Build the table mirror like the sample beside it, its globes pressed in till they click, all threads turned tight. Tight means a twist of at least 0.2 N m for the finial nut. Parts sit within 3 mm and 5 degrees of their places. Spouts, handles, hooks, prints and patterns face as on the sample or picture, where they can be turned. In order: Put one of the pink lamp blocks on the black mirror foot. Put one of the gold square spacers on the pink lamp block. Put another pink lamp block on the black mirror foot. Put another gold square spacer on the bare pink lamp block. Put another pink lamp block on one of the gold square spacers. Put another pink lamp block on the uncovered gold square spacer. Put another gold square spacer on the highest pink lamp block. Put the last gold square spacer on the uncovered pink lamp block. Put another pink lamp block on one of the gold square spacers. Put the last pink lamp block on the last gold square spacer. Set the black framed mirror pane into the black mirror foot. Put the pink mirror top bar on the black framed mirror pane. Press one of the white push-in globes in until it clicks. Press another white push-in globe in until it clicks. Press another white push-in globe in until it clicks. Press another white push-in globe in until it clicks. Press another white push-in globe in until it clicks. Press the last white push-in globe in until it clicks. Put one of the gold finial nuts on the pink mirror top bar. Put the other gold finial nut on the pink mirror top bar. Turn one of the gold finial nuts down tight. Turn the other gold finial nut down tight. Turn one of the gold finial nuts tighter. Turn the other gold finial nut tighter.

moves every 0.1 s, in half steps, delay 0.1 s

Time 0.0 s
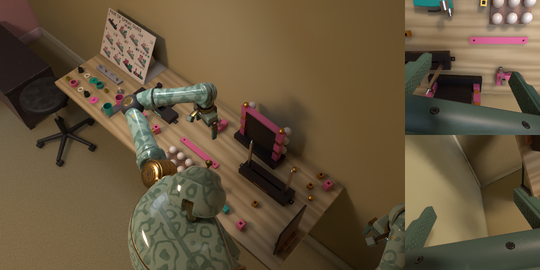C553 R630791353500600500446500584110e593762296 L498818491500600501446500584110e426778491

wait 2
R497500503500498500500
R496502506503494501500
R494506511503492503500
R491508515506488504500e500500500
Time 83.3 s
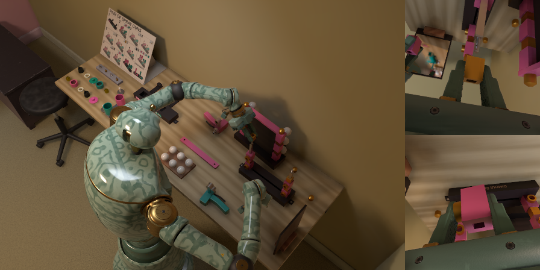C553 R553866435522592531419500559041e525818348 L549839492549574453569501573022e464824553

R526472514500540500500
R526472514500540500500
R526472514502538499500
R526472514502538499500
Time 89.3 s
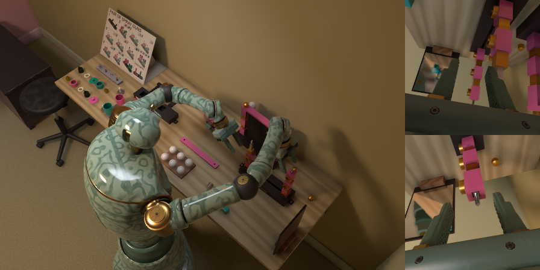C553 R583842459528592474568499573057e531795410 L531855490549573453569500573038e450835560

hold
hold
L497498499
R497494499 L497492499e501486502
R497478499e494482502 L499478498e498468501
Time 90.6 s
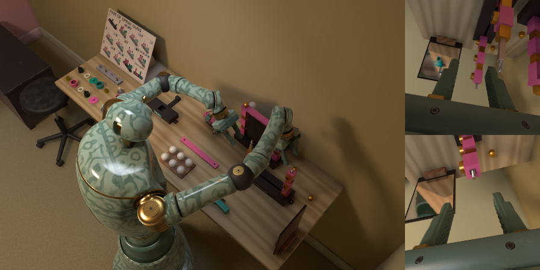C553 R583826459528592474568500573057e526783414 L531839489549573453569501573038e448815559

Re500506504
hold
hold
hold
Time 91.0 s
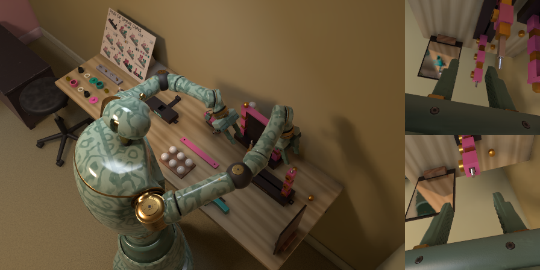C553 R583826459528592474568500573057e525783415 L531838490549573453569501573038e447813559

R497498488501490502500 L475504513502502503500
R498504475503480505500 L454512532506502506500
R500508462504472507500 L430518547508504509500
R500510455506466506496 L415520556509506511500
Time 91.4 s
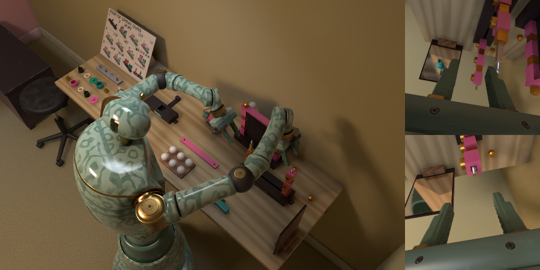C553 R583826457529593477563500578057e527783409 L526840493547575454569501572038e443813561

R498510452505464508500 L406524565511506510500
R498512452504462510495 L403526567512506511504
R499512453504462510500 L403528567510506512500
R499512451504462510495 L404528566510506512500
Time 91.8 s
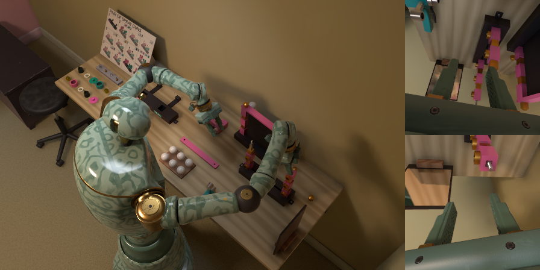C553 R583828447528595487541500591048e531787392 L508845506540582458572500570042e426810569

R498512449504462510500 L404528566512506511500
R497514450502462511495 L404528566512506511504
R498514452502462511500 L403530567512504511500
R498514452499460510497 L404530568512504511500
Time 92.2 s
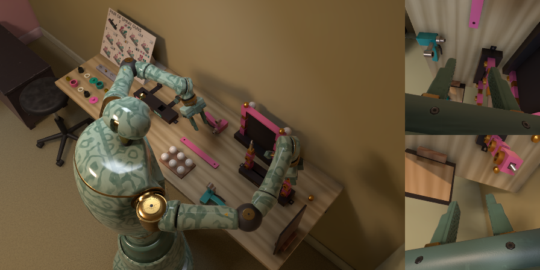C553 R583831437524597497514499599038e531791378 L489851520533587464574500567046e406806573

R497514450499460510500 L405530567512506511500
R497516450499462510500 L405532567512506511504
R497516450499462510500 L404534566512506511500
R497518450496462509500 L405534567512506511500
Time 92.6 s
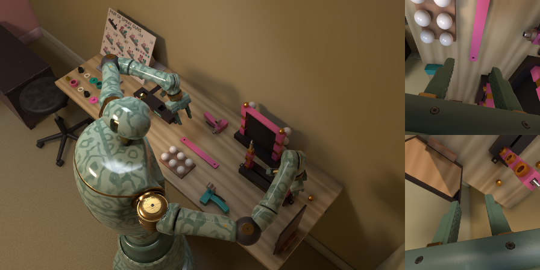C553 R583834427517598503485499599035e530795369 L469857534525592471577500564050e386798572

R497518450496462509500 L405534567512506511500
R498520452496462509500 L407536566514504510500
R496522453496462509500 L407538566514504510500
R495524451495462508500 L409538565514504510500
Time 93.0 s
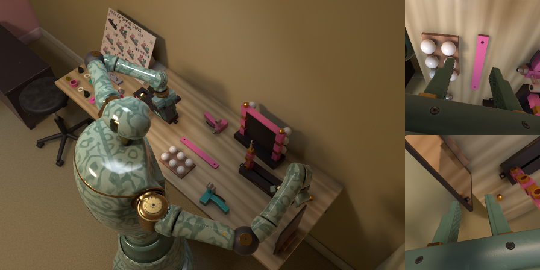C553 R582838416509599505459500591035e528798362 L450865548518596478579499561050e372789567

R497526454494462509500 L409542565514506510500e463478476
R498530459493462507500 L409544565514506510500
R498530471494468506500 L414548562514504510500
R499524479496476505500 L414554559514504510500
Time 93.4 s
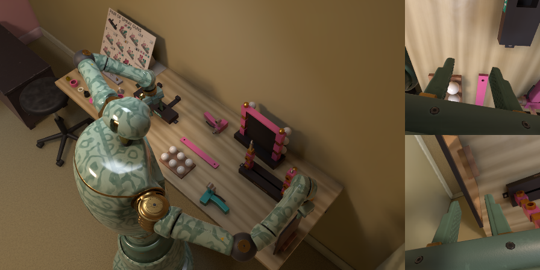C553 R582844407502600502435500576035e526801359 L431874562511599487581499558050e363783562

R498514489 L421562555513504509500
R498504497500496500500 L430566550513504509500
R500498500 L448564538510504508500
L465552527509504506500
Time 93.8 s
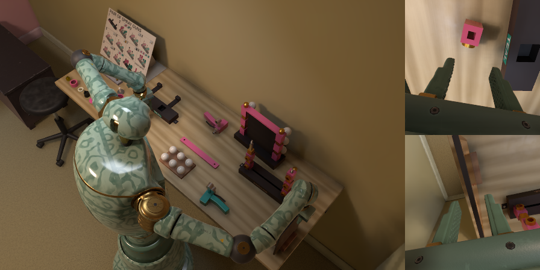C553 R581848404500600501427500568035e526803358 L415887574504600496583499556050e362782561

L483532513
hold
hold
hold
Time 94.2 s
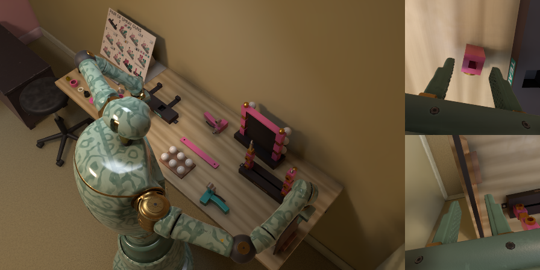C553 R581848404500600501427500568035e526803358 L411895577501600499584499554050e365784563

hold
hold
hold
L502498499
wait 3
R500514500 L500512500
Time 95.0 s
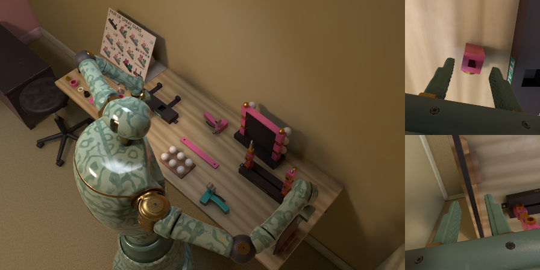C553 R581848404500600501427500568035e526803358 L411894577501600499584499555050e365784563

R500532500 L500526500
R500548500497500499500 L500538500
R500552500 L500542500
R500546500 L497538499
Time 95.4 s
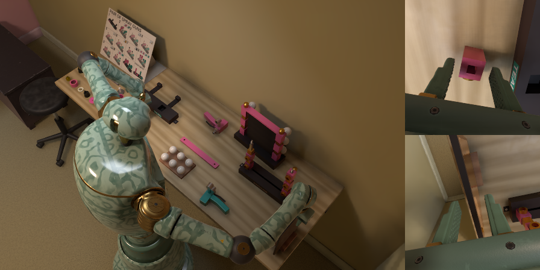C553 R582855404500600500427500568035e525806358 L411901577501600499584499555050e367787565

R500534500 L497528499502500499500
R499518498 L499514498
hold
L500500500
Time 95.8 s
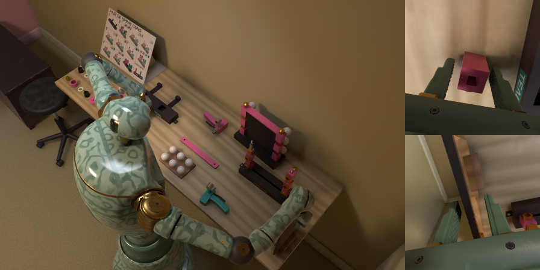C553 R582861404501600500427500568035e525809359 L411906577502600500584499555050e370791566

R500498500500500500465 L498500501500500500460
L500500500500500500460
L500498500500500500460
L500498500500500500490
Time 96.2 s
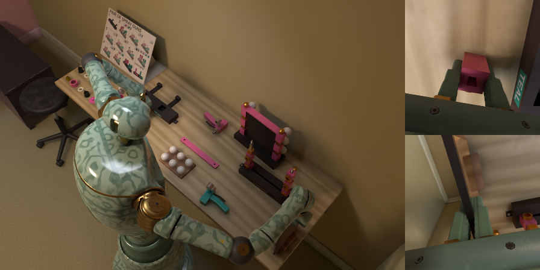C553 R582861404500600500427500568007e525809359 L411906577502600500584499555030e370791566

R500496500 L500496500500500500490
R500482500 L500480500500502500490
R498464501 L503460498
R497444502502496499500 L509436492500508500500
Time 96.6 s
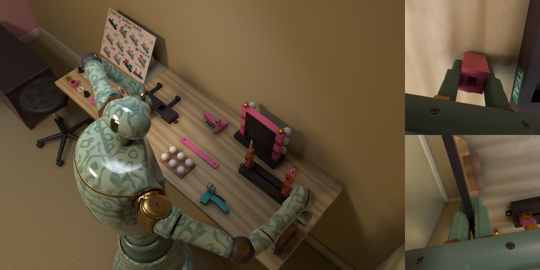C553 R582859404500600500427500568007e525809359 L411903577502600500584499554030e369790566

R496432505502492499500 L519420485500514500500e467468478
R492438517500482500500 L537414476500518500500
R486452530500474500500 L553414468500522500500
R480468543500466500500 L565420461498524501500
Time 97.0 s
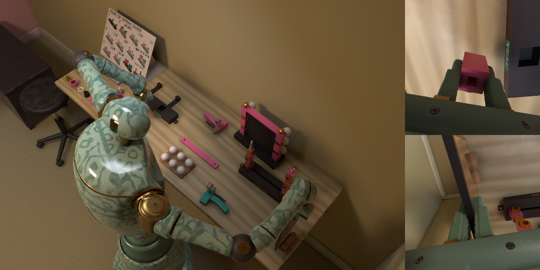C553 R580847407500600500421500561008e526804359 L417886573502600500589498545030e363783562

R476478551500462500500 L574428456498524501500
R473488555500460500500 L579436452500524500500
R474492557500460500500 L584442449499524498500
R474494557500460500500 L586446445499524498500
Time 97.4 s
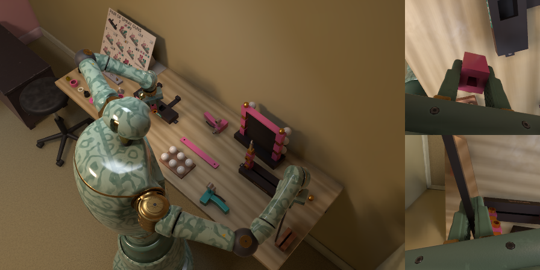C553 R575844417501600500407501538007e528802363 L432872564501600501596499529030e365783563

R474494557502462499500 L586450445500524500500
R473496558502462499500 L587452447500524500500
R473498555500460500500 L589454446500524500500
R474500557500460500500 L590458445497524499500
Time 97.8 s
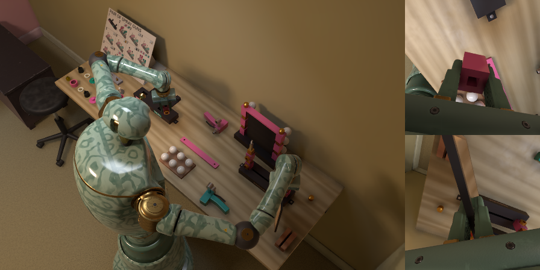C553 R570843429501600500400501510007e529803370 L450861553501600500599499512030e377792570

R476500556501462502500 L591462445497524499500e607546519
R477500550501466502500 L591462445500524500500e619532512
R481500541500472500500 L591462445502524499500
R488500529500478500500 L591464442500524500500
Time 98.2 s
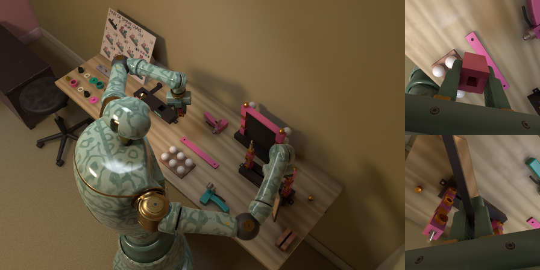C553 R565844440500600500401500483007e530805378 L469853541501600500600499494030e400802574

R491500520500486500500 L591466442500524500500
R495498510 L591468442499524498500
R497496502502498499500 L589470443501524497500
L589472443501524497500
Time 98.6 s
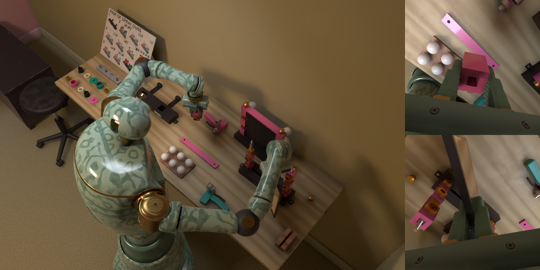C553 R564844444501600500403501474007e531806381 L488846529500600499597499477030e425804571

L591474442499522498500
L594476443499522498500
L594476443499524498500
L594478443501524497500
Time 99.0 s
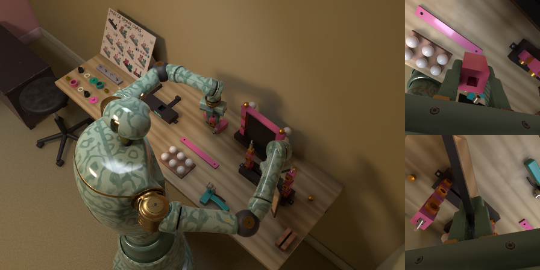C553 R564844444501600501403501474007e530806381 L507841517500600499592500461030e447802561

L594480443501524497500e584502420
Re499506506 L594484443499524498500e578504415
L594488443499524498500
L595494444501522497500
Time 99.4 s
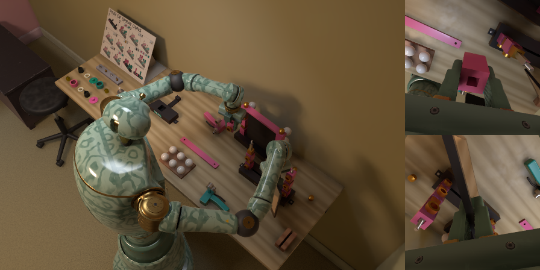C553 R564844444501600501403501474007e530806381 L527837505500600499583500445030e465801545

L592500446501522497500
L575508454501520497500
L557512466500514496500
L530508483500508496500
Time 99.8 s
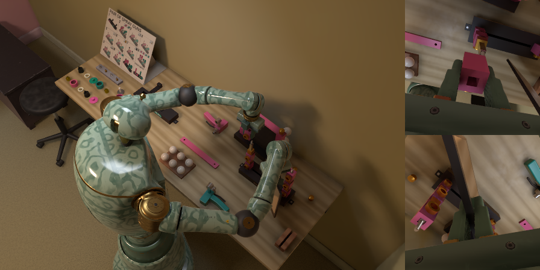C553 R564844444501600501403501474007e530807381 L545837494500600500574500433030e478799522

L510504496
hold
hold
hold
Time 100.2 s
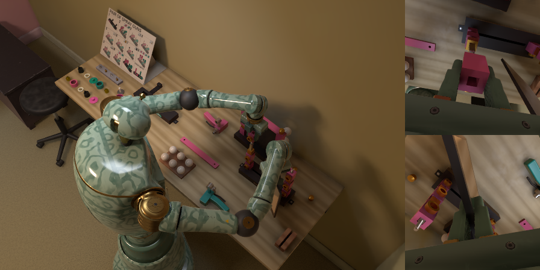C553 R564844444501600501403501474007e530807381 L547838492501600499573498431030e480799517

hold
L497498502
hold
L497500502
hold
